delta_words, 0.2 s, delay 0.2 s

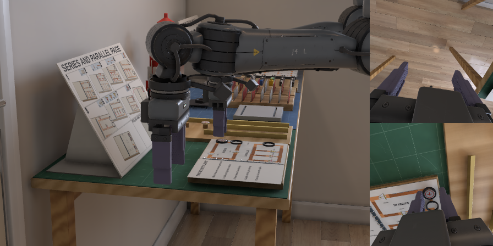R 97 414 1520, 0 100 0, 21 0 98, 34. L -24 319 935, 0 100 0, 20 0 98, 94. Base. Camera 466, 0 25 97, 100 0 0

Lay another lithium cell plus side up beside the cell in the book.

R left 59 up 9 away 64 tipaway 0 L right 0 B500500500
